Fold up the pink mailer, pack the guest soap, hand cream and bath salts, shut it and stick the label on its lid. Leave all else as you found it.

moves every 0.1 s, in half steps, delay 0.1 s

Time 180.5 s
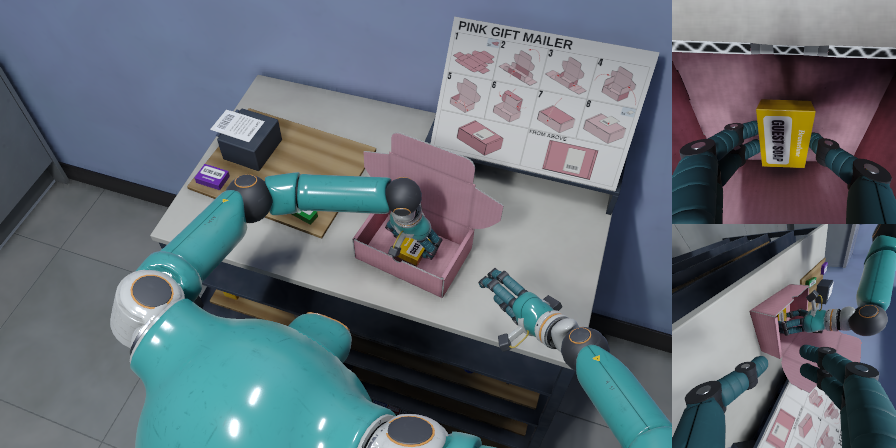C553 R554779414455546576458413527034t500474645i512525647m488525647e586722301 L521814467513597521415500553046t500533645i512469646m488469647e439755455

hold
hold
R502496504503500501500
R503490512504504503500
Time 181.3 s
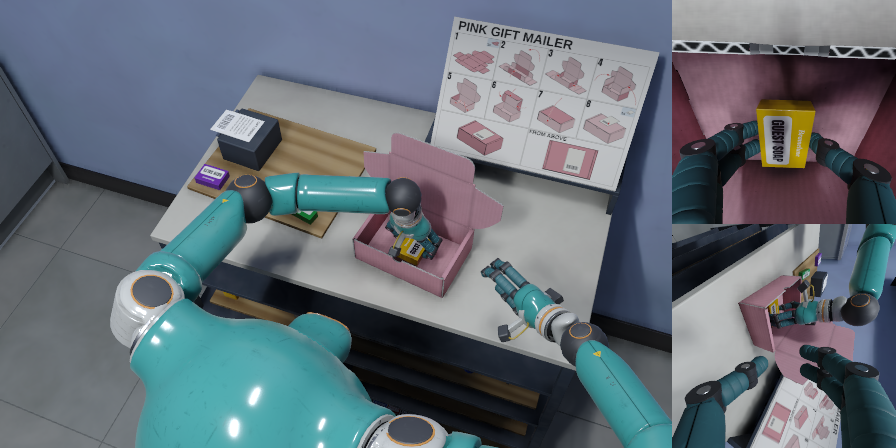C553 R555773420458540582462411524034t500474645i512525647m488525647e587723302 L521814467513597521415500553046t500533645i512469646m488469647e439755455

R523442553516524510500e504504518
R528436558515526513500e505504524
R531436556514528515500 Li500511499m500514497
R532436553512530516500
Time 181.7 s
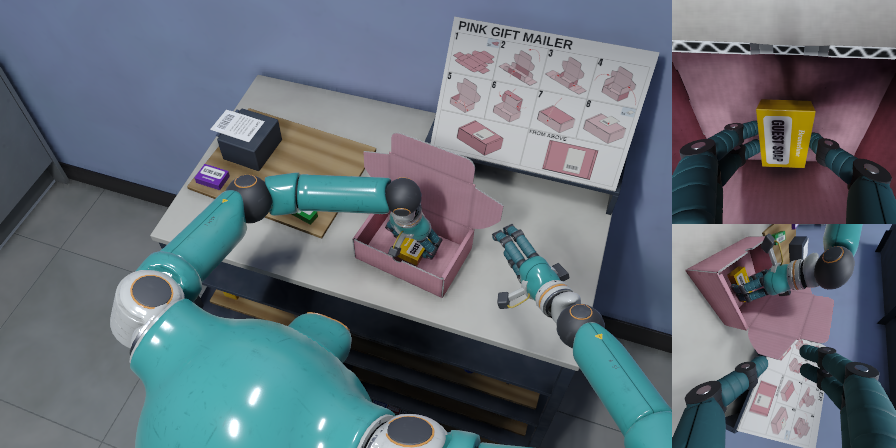C553 R561760432471527592475405520034t500474645i512525647m488525647e588724307 L521814467513597521415500553046t500533645i512469646m488469647e439755455

R534440548507532519500e505510524
R534446543503532521500e506516526
R532456538496530524500e506518526
R524464531492528526500e505516529
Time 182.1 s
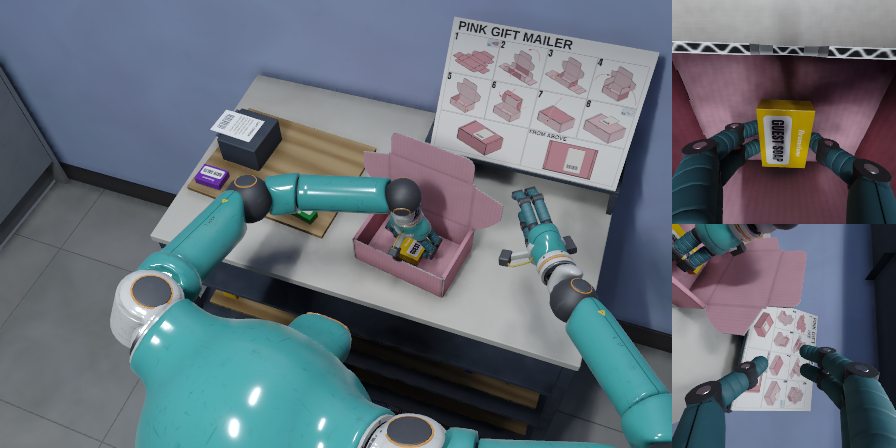C553 R569747442490520597494402520034t500474645i512525647m488525647e589727313 L521814467513597520415500553046t500533645i512469647m488469647e439755455

R513472523488524526500e504514527
R503484516484518526500e503516530
R495500509478512524500e502518528
R496536502468508517500e501530530
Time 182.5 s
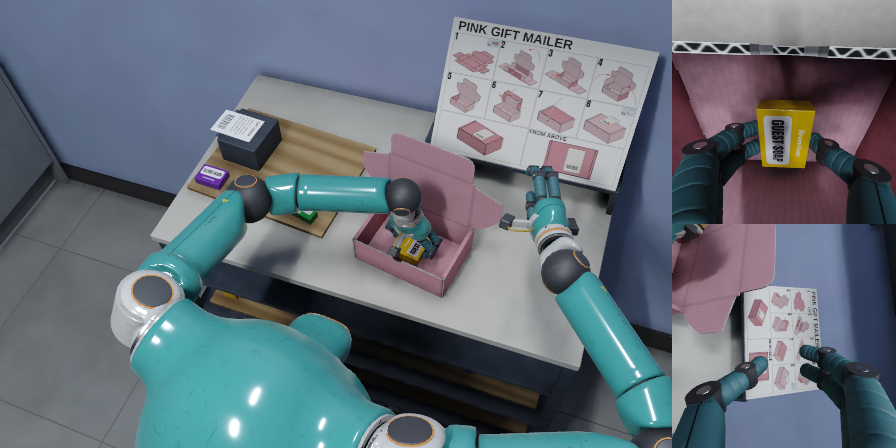C553 R571742447500530595516406530034t500474645i512525647m488525647e590730319 L521814467513597520415500553046t500533645i512469647m488469647e439755455

R497564493460504513500e501544530
R490572483459498511500e500548529
R481570474459492511500e499548525
R474560468463488511500e497546521
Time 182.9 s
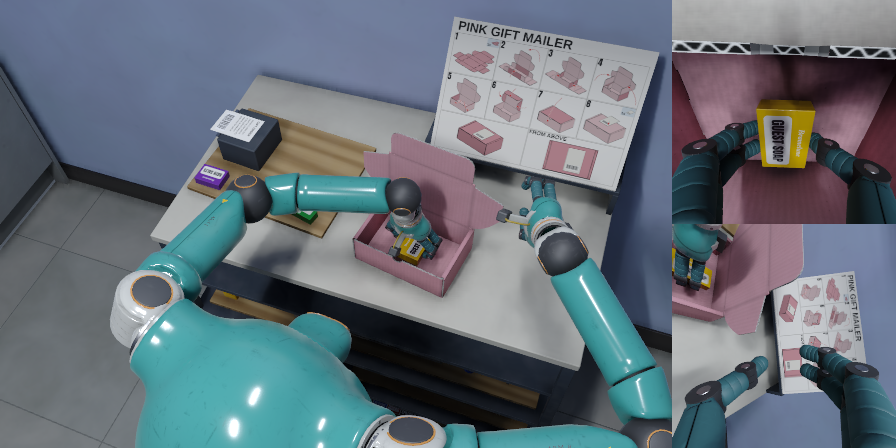C553 R569757444496557582525421556034t500474645i512525647m488525647e590740325 L521814467513597520415500553046t500533645i512469647m488469647e439755455

R469548468468484511500e495540518
R469540468472482511500e494536516
R473528471478484510500e494530512
R477522476482486509500e495524509
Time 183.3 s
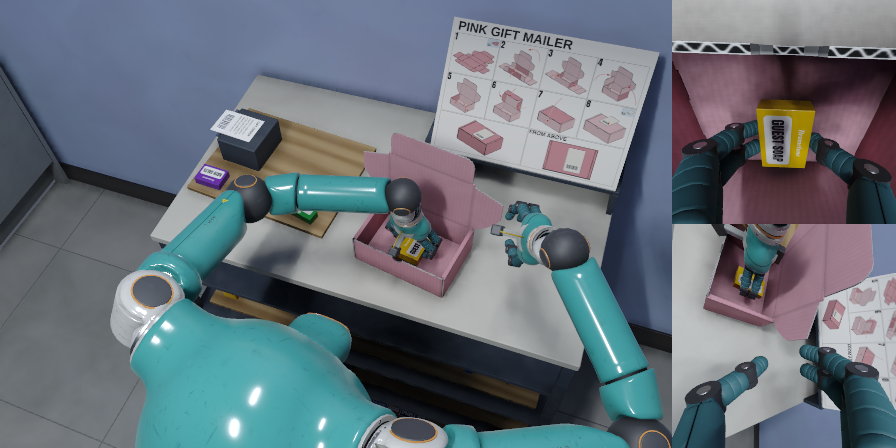C553 R563767436482573566523438575034t500474645i512525647m488525647e589748328 L521814467513597520415500553046t500533645i512469647m488469647e439755455

R482516480487488506500e497516508
R489508487493492503500e497510504
hold
R500500500
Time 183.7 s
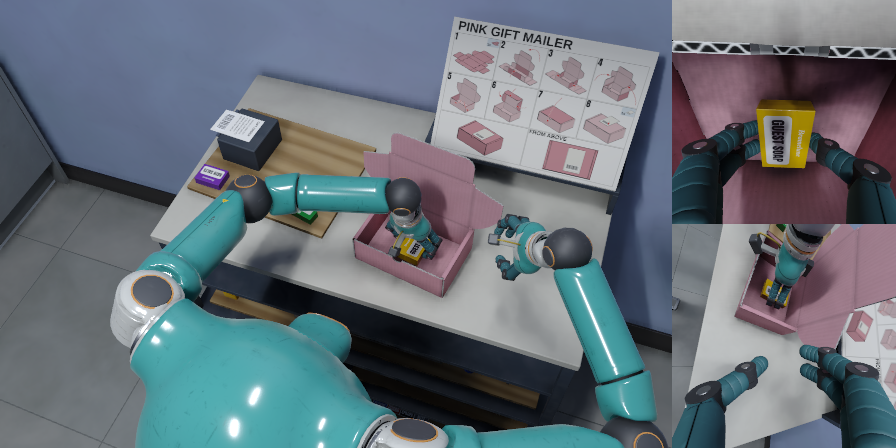C553 R559770432474577558519445581034t500474645i512525647m488525647e588751329 L521814467513597520415500553046t500533645i512469647m488469647e439755455

R500502500498500501500
hold
Lt500486497i500510498m500512497
R502496519492510506500 Lt500494499i500505499m500506499
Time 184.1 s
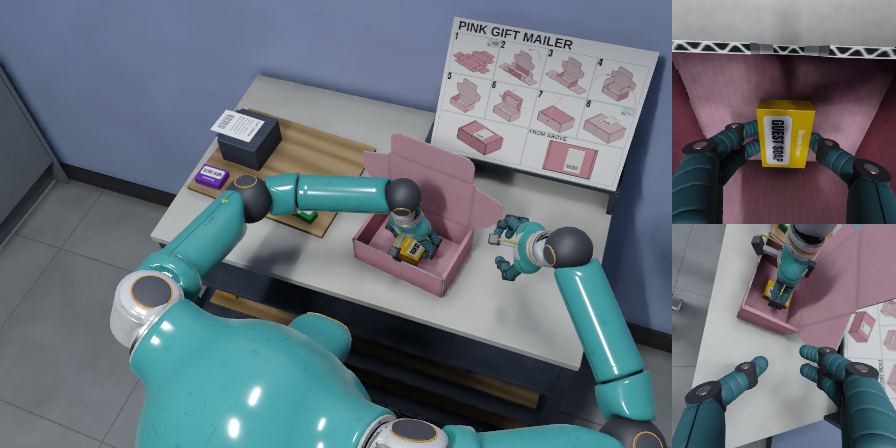C553 R559770432474577558520446582034t500474645i512525647m488525647e588751329 L521814467513597520415500553046t500533645i512469647m488469647e439755455

R506488544478522515500 Lt500501500i500499500m500499500
R508482558469530519500 Lt500502500i500498500m500498500
R507482561467532518500 Lt500502500i500497500m500497500
R508482558467532518500 L500474500t500503500i500496500m500496500
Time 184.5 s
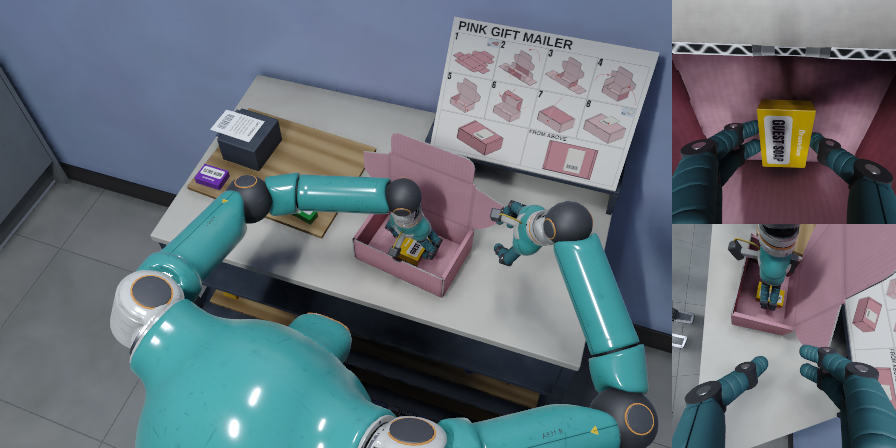C553 R560768442473584548539464585034t500474645i512525647m488525647e585746347 L521814467513597520415500553051t500535645i512467647m488468647e439755455

R508482558467532518500 L500438500t500509500i500490500m500490500
R508480558468532517500 L500416500t500516500i500483500m500483500
R508482558468530517500 L498416501t500520500i500480500m500479500
R507488541479522512500 L474430515
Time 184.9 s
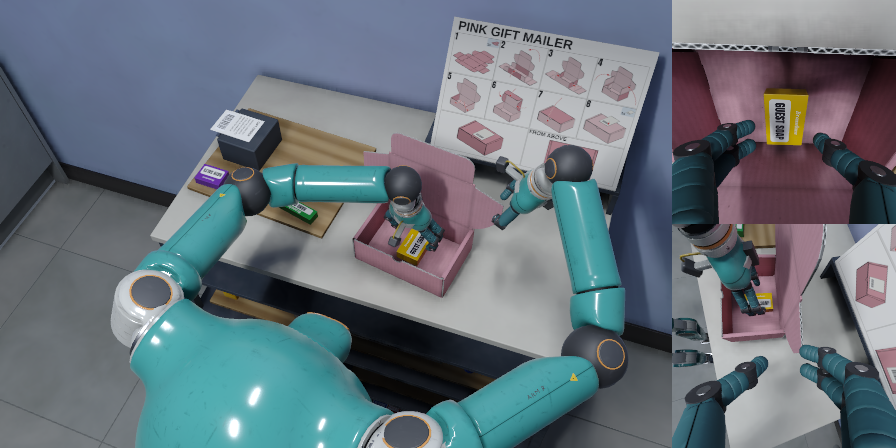C553 R562764454470590532561493579034t500474645i512525647m488525647e575737368 L521800467513597521415500553075t500547646i512454647m488455647e439747457

R502496517491510504500 L440452531498498501500
L413470542498496501500
L401480548498496501500e405486528
L396484552498496501500
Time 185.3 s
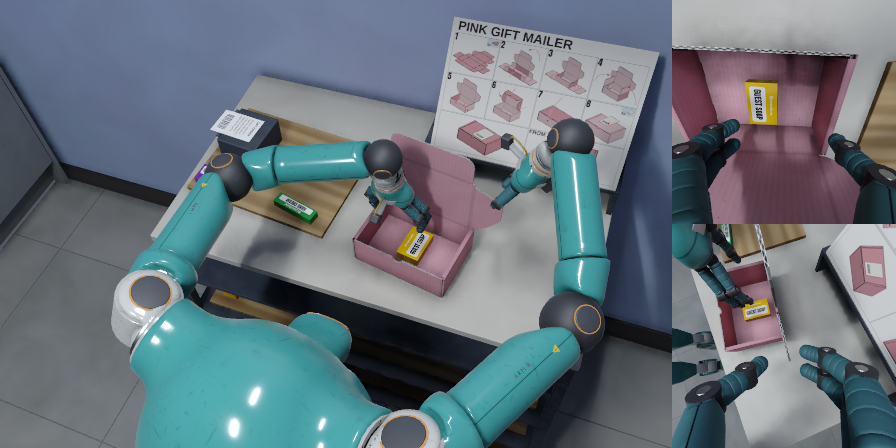C553 R562763458468591527567501574034t500474645i512525647m488525647e573735372 L507790474513597520414500552097t500558646i512444647m488443647e423743463

L395486553496496502500
L396484552496496502500
L396486552499496503500
L395488550499496503500
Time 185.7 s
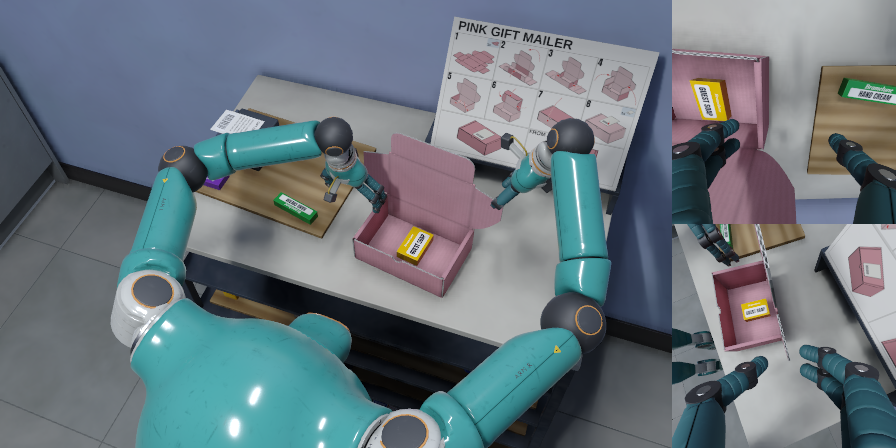C553 R562763458468591528567501574034t500474645i512525647m488525647e573735372 L483787485511598519413501549098t500558645i512444647m488443647e401741464

L395490550498496501500
L395494550498496501500
L395496549496496502500
L395498549498496501500e426478476
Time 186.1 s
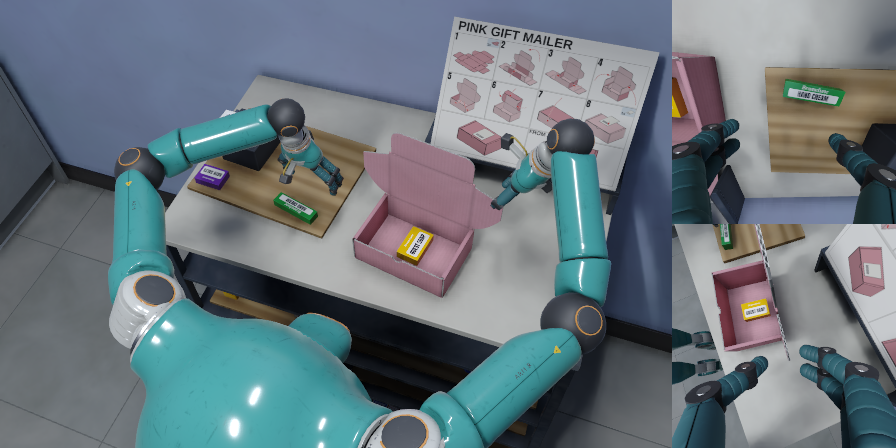C553 R562763458468591528567501574034t500474645i512525647m488525647e573735372 L460785496510598518411500547098t500558645i512444647m488443647e382738461

L395502549498496501500e432476473
L394502547
L392502548498496501500
L393500549499496503500
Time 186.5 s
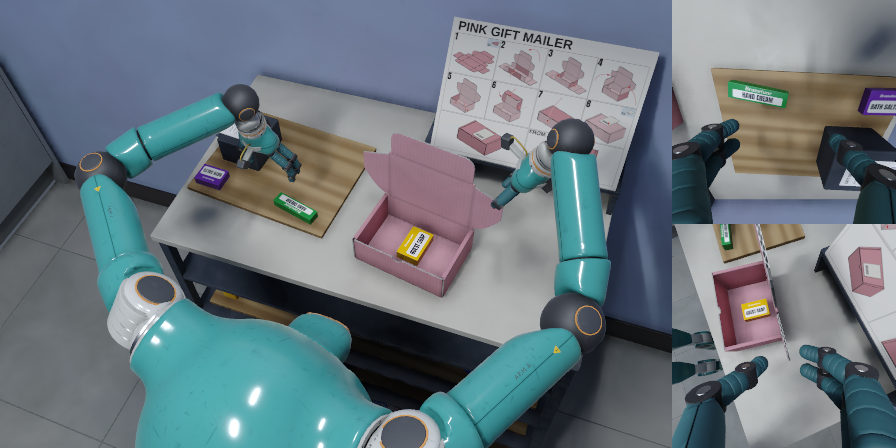C553 R562763458468591528567501574034t500474645i512525647m488525647e573735372 L436785507509598517410501544098t500558645i512444647m488443647e368734454

L393500549499496503500
L394502547
L394502547500496500500
L405516543
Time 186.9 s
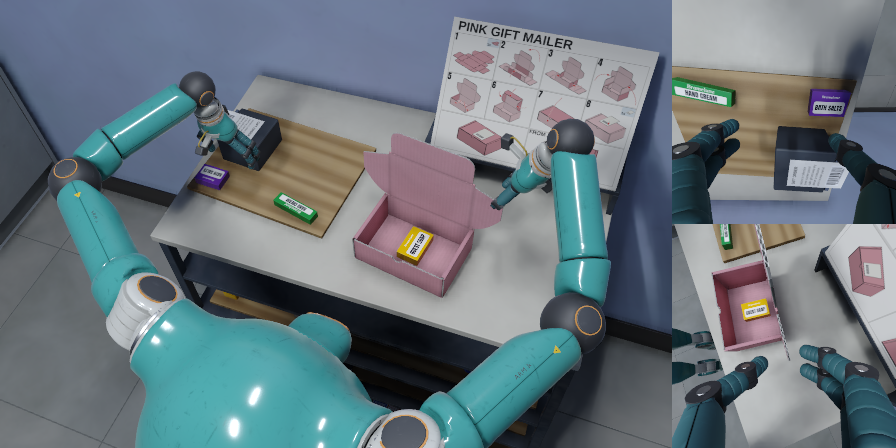C553 R562763458468591528567501574034t500474645i512525647m488525647e573735371 L412785517508598516409500542098t500558645i512444647m488443647e360731449

L420536536498498501500
L449534522
L480514510
hold
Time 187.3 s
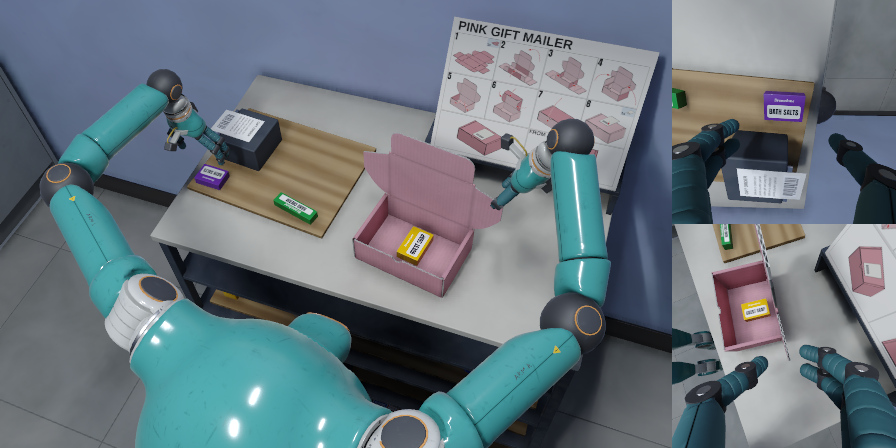C553 R562763458468591527567501574034t500474645i512525647m488525647e573735372 L398791524508599515409501541098t500558645i512444647m488443647e359733448

hold
L505530497
L507562497e501516502
L505574496
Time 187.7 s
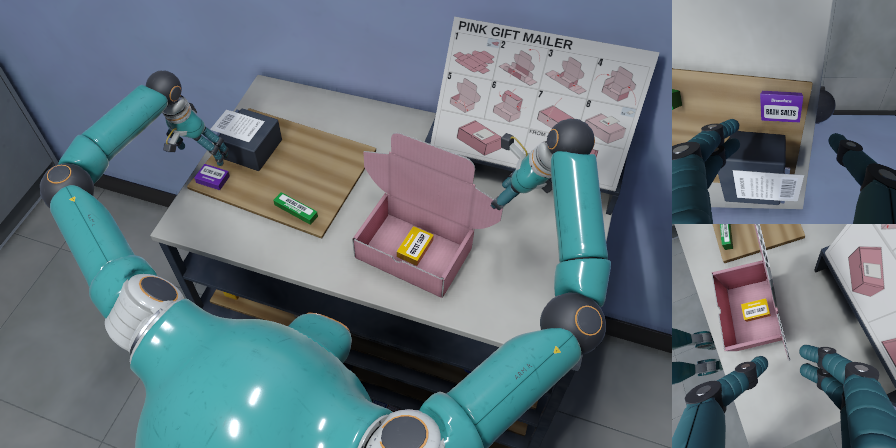C553 R562763458468591528567501574034t500474645i512525647m488525647e573735372 L398795524508598516409501541098t500558645i512444647m488443647e359735449

L502568499
L500560500
L499550498
L499528498
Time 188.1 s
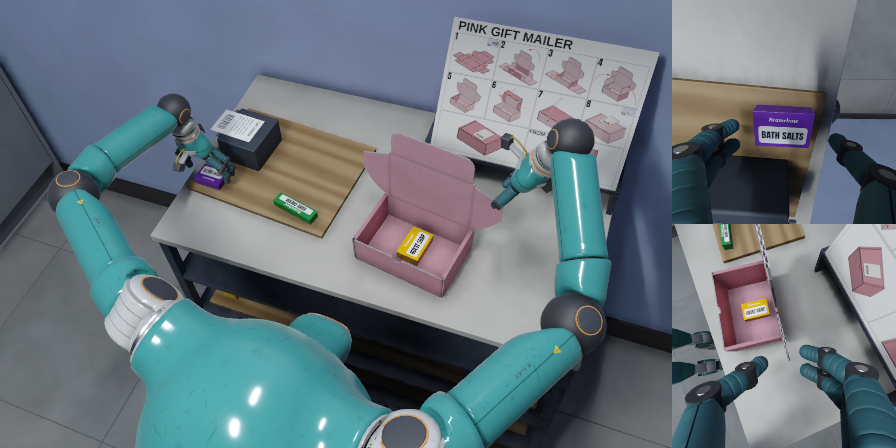C553 R562763458468591528567501574034t500474645i512525647m488525647e573735372 L398809523508598516409501541098t500558645i512444647m488443647e360740449

L500510500
hold
hold
Lt500493500i500503500m500504500
Lt500486500i500511500m500512500
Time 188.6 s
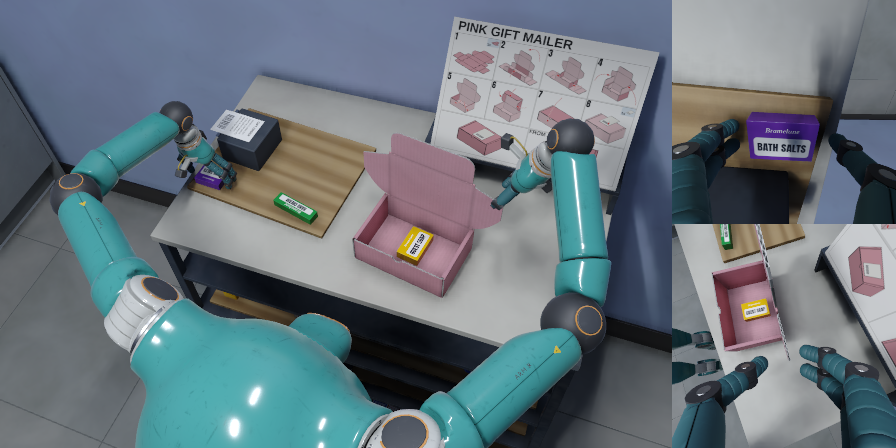C553 R562763458468591528567501574034t500474645i512525647m488525647e573735372 L398812523508598516409501541097t500558645i512444647m488443647e360741449

Li500511500
Li500511500m500512500
Lt500497500i500511500m500512500
Lt500497500i500511500m500512500
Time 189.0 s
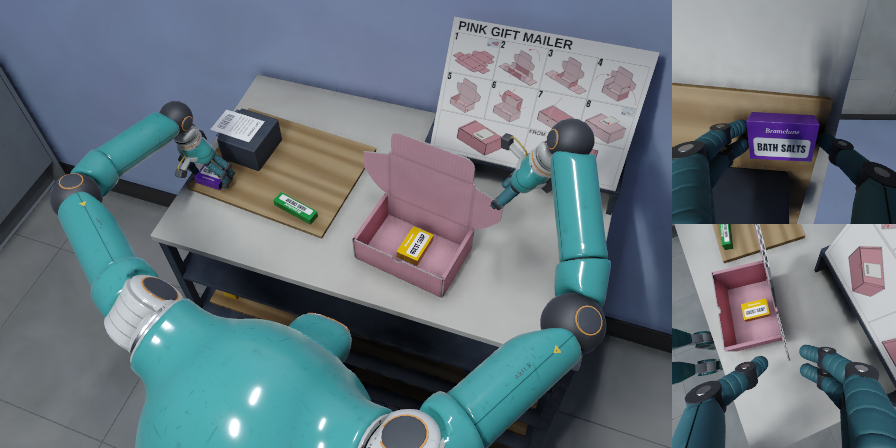C553 R562763458468591528567501574034t500474645i512525647m488525647e573735372 L398812523508598516409501541072t500545646i512456647m488456647e360741449

Lt500495500i500505500m500505500
Lt500502500i500501500m500501500
Lt500495500i500504499m500505499
Lt500488499i500509498m500510498
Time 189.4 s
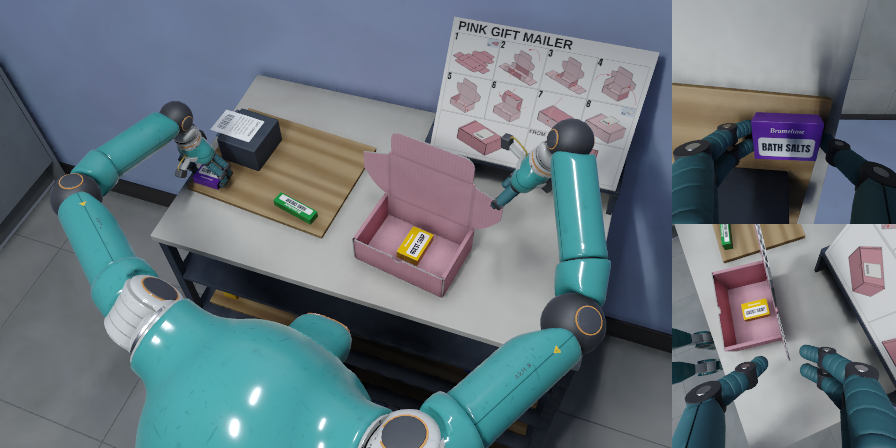C553 R562763458468591528567501574034t500474645i512525647m488525647e573735372 L398812523507598516409500541067t500546646i512461647m488461647e360741449

Lt500486498i500510498m500511498
Lt500483498i500513498m500514498
hold
hold
L500462500
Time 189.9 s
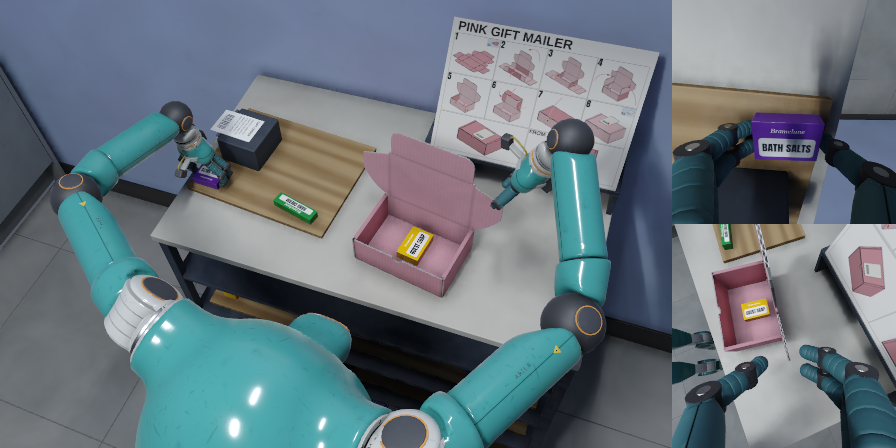C553 R562763458468591528567501574034t500474645i512525647m488525647e573735372 L398812523508598516409500541064t500544645i512462646m488463646e360741449

L500426500
L501410502
L504416498
L517420494
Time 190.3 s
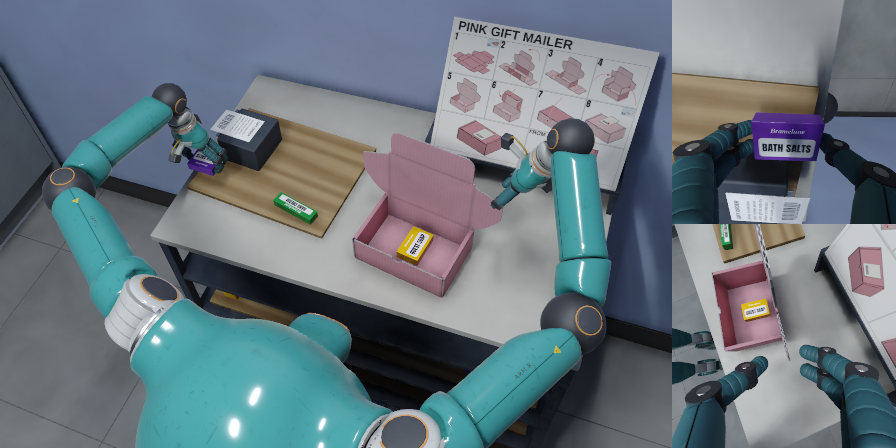C553 R562763458468591528567501574034t500474645i512525647m488525647e573735372 L399794523508598516409500541064t500544645i512462646m488463646e359734448

L533430486500502500500
L566458471
L595484459500502500500e520496515
L608500452500504500500
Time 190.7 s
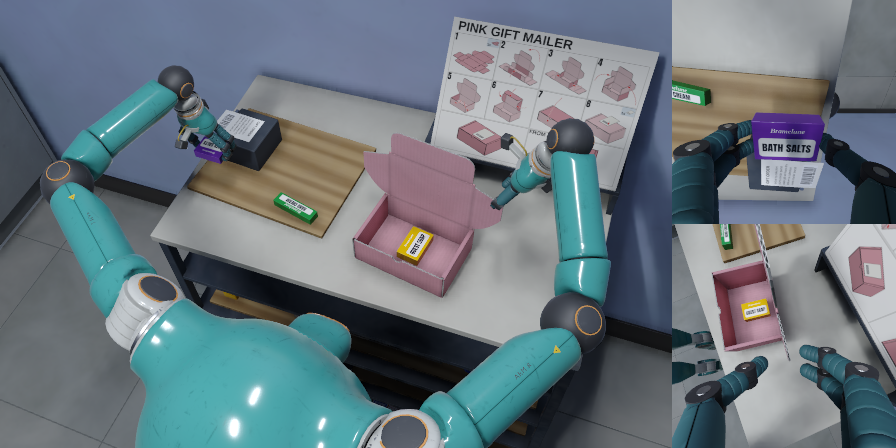C553 R562763458468591527567501574034t500474645i512525647m488525647e573736372 L412785517508598516409500542064t500544645i512462646m488463646e361731450

L608500452500504500500
L608500452
L608500452498504501500
L608500452
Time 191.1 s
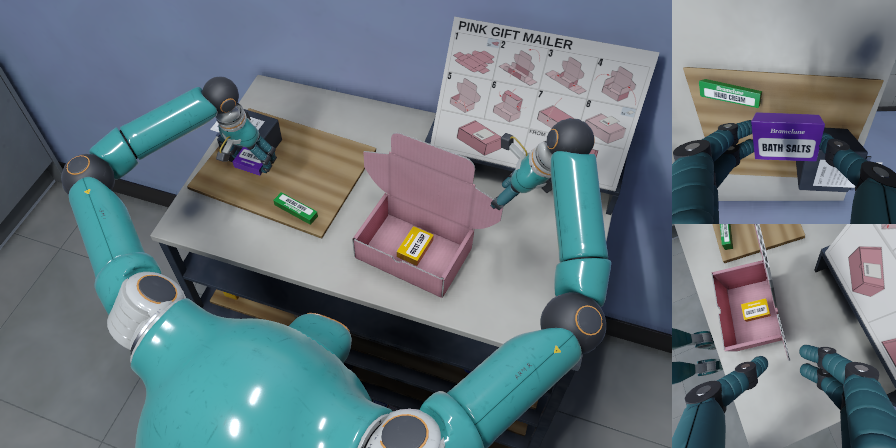C553 R562763458468591528567501574034t500474645i512525647m488525647e573735372 L436785507508598516410500544064t500544645i512462646m488463646e371735456

L608500452499504498500
L607500451e568510525
L607500451500504500500
L608500452
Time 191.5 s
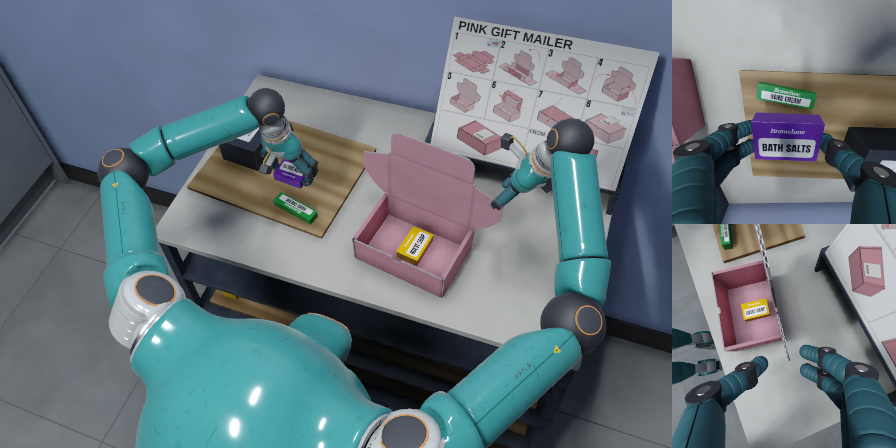C553 R562763458468591528567501574034t500474645i512525647m488525647e573735372 L460785496508598515412500547064t500544645i512462646m488463646e386738462

L605504451500504500500
L605504450
L605506447499504498500
L605508447500504500500
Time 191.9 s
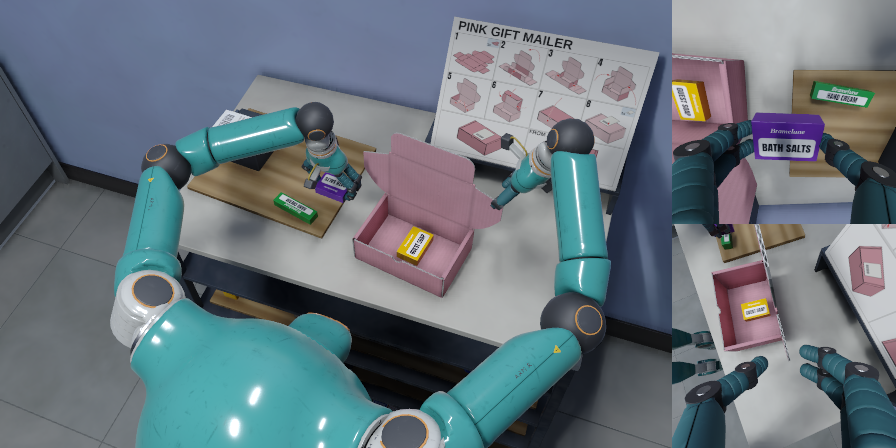C553 R562763458468591527567501574034t500474645i512525647m488525647e573735372 L484786485509598515413500549064t500544645i512462646m488463646e406741464

L605508447500504500500
L605506450502504499500
L605506450501504497500e597496480
L605508447499504498500
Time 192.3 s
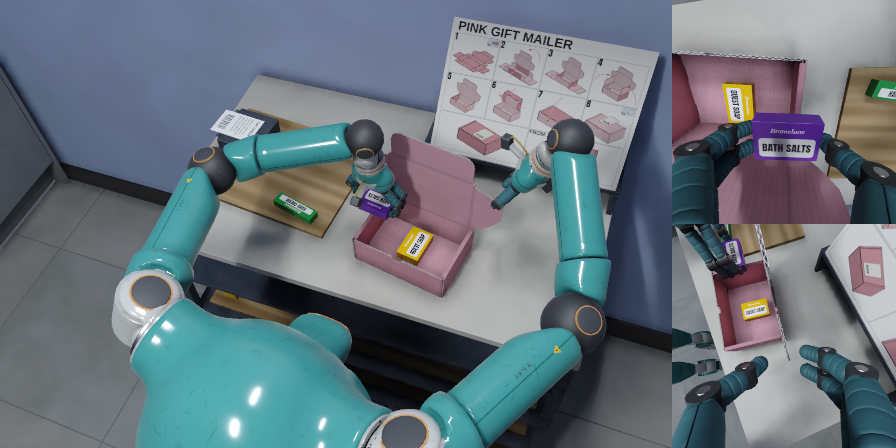C553 R562763458468591527567501574034t500474645i512525647m488525647e573735372 L507788474509598515414500552064t500544645i512462646m488463646e429742462

L598506450500504500500
L559506470
L518500491
hold
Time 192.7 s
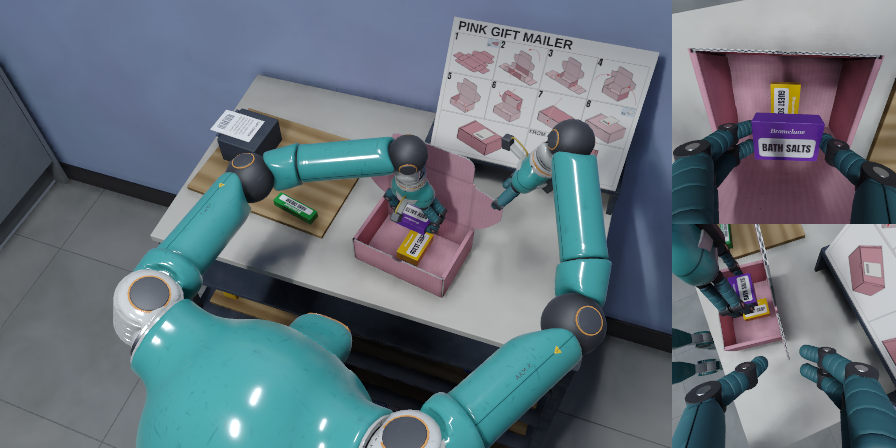C553 R562763458468591527567501574034t500474645i512525647m488525647e573735372 L521789467509599515415500553064t500544645i512462646m488463646e442741457

L498498501
hold
hold
L500532500
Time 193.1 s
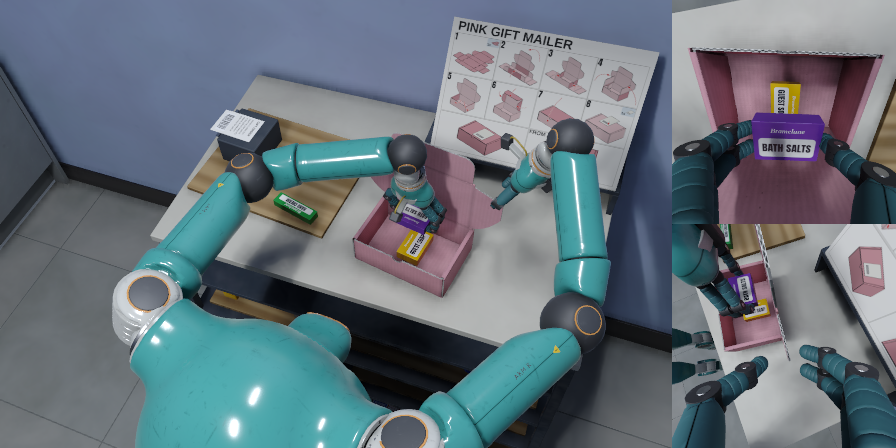C553 R562763458468591528567501574034t500474645i512525647m488525647e573735372 L521789467509598515415500553064t500544645i512462646m488463646e442741457

L498562501
L497576499
L500568500
L500556500
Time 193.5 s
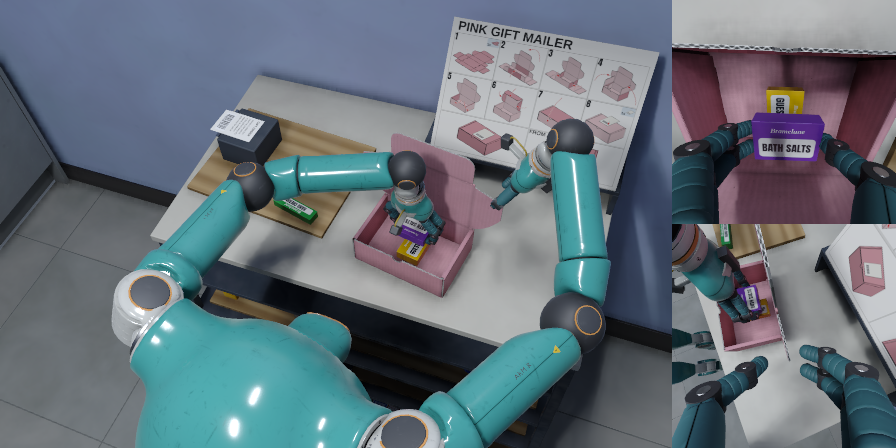C553 R562763458468591527567501574034t500474645i512525647m488525647e573735372 L521803467509598515415500553064t500544645i512462646m488463646e441749456

L500538500
L500518500
hold
L500500500
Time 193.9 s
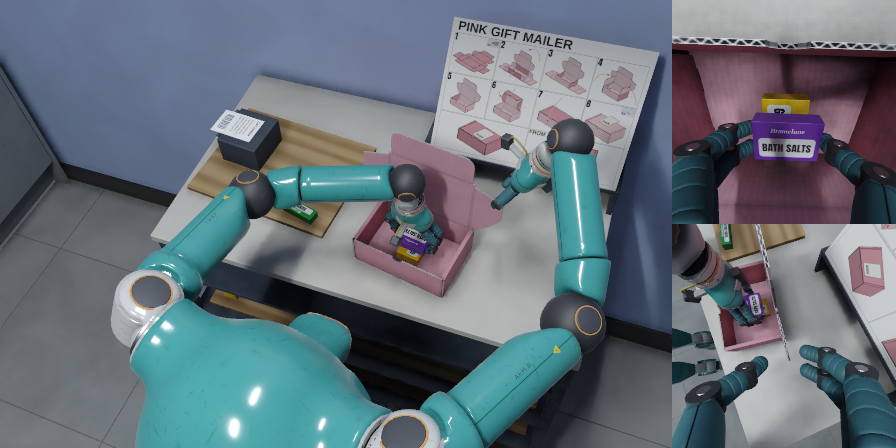C553 R562763458468591528567501574034t500474645i512525647m488525647e573735372 L521809467509598515415500553064t500544645i512462646m488463646e441752455

L500500500
Lt500487499i500510499m500510499
Lt500496500i500503500m500503500
Lt500501500i500499500m500499500
Lt500502500i500498500m500498500
Lt500503500i500497500m500497500
Lt500504500i500496500m500496500
Lt500507500i500490500m500490500
Lt500504500
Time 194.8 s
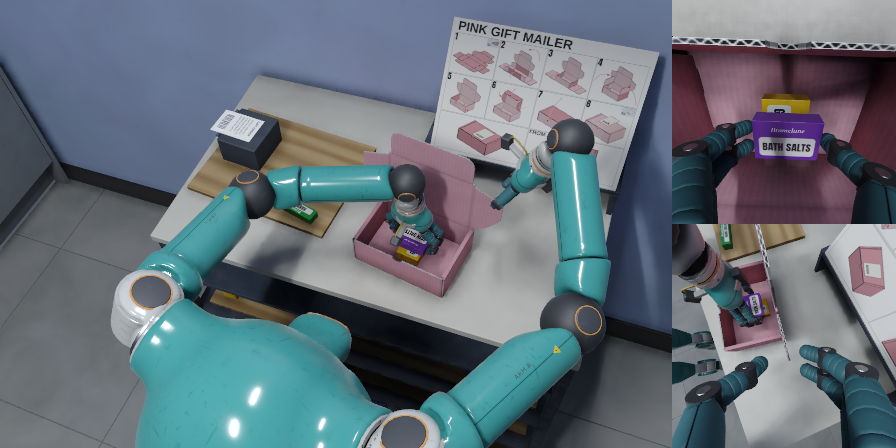C553 R562763458468591528567501574034t500474645i512525647m488525647e573735372 L521809467509598515415500553074t500549645i512458647m488458647e441752455

Lt500501500
hold
hold
hold
L500496500
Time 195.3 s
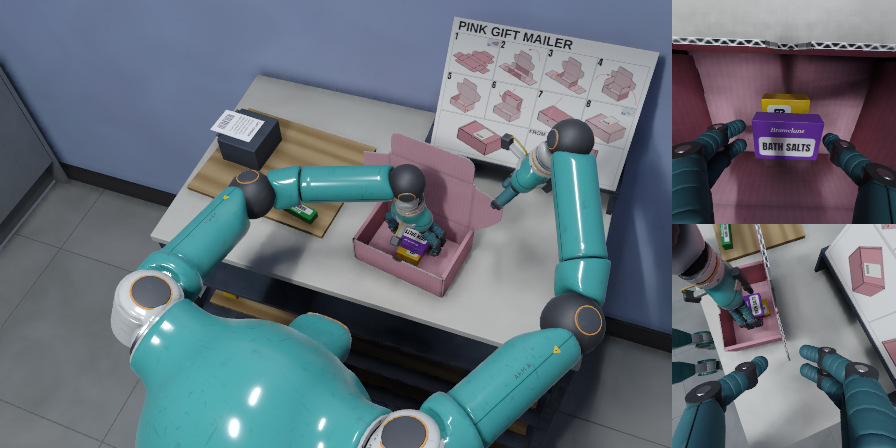C553 R562763458468591528567501574034t500474645i512525647m488525647e573735372 L521809467509598515415500553084t500552645i512450647m488451647e441752455

L500470500
L500440500
L500426500
L499432498
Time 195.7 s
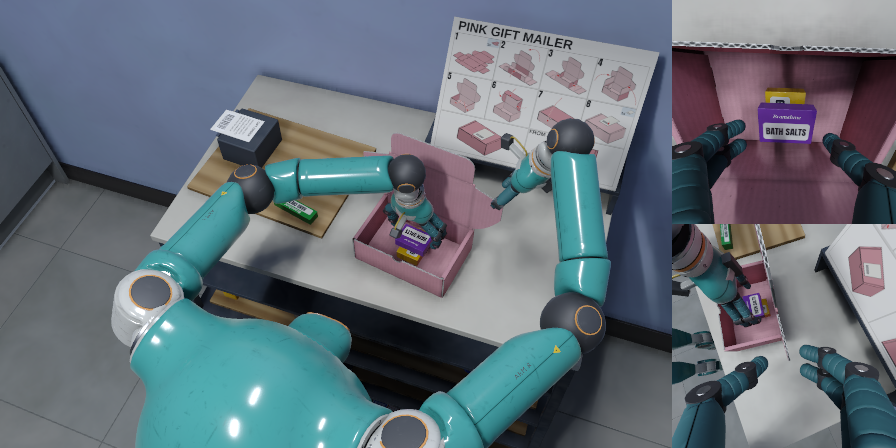C553 R562763458468591528567501574034t500474645i512525647m488525647e573735372 L521798467510598515415500553084t500552645i512450647m488451647e441747456

L500458500e502472504
hold
hold
hold
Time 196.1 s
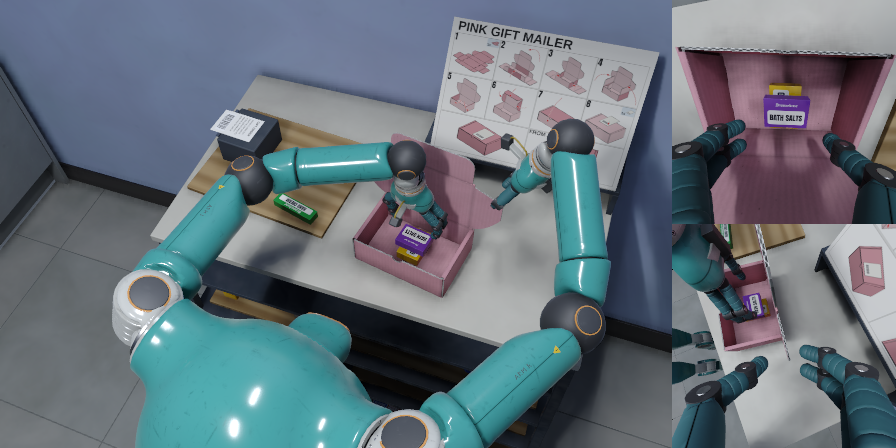C553 R562763458468591527567501574034t500474645i512525647m488525647e573735372 L521792467509598515415500553084t500552645i512450647m488451647e441743457

L464486517500486500500t500493500i500504500m500504500
L428476535500470500500t500487500i500512500m500512500
L407482547500462500500t500488500i500512500m500512500
L404494549500460500500t500498500i500501500m500501500
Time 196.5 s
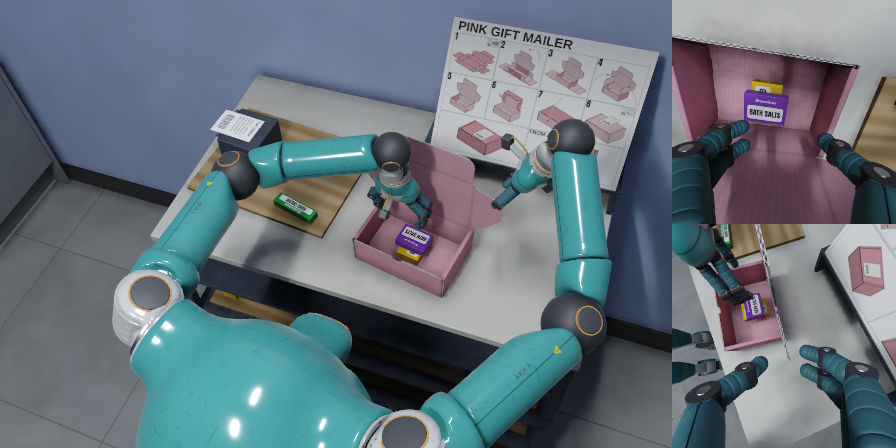C553 R562763458468591528567501574034t500474645i512525647m488525647e573735372 L508789473507598516407500536064t500541646i512459647m488460647e430743461

L402498550500460500500t500499500i500502500m500502500
L401496548498460501500t500498500i500503500m500503500
L399496549498458501500t500490499i500509499m500509499e420490510
L402498550501458502500t500498500i500501500m500501500
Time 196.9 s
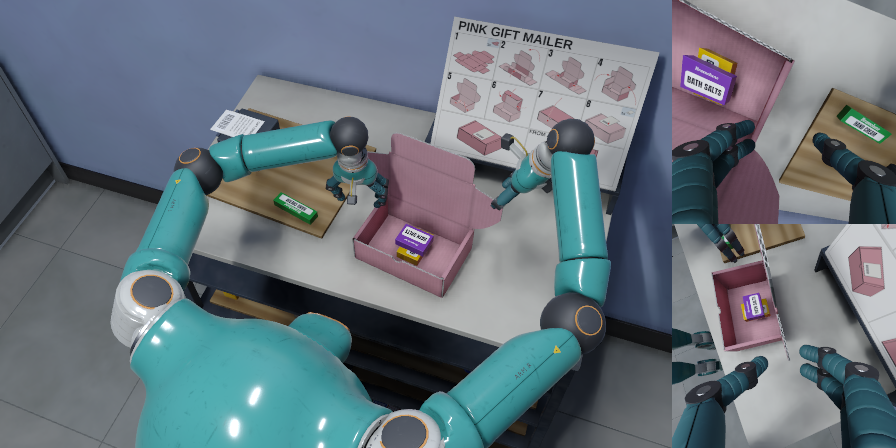C553 R562763458468591528567501574034t500474645i512525647m488525647e573735371 L486788484502598517400501506057t500538645i512463646m488463646e412742464

L406500545501456502500i500500501m500500501
L415504541498454501500i500498500m500498500
L432508530498454501500
L449514518501454502500
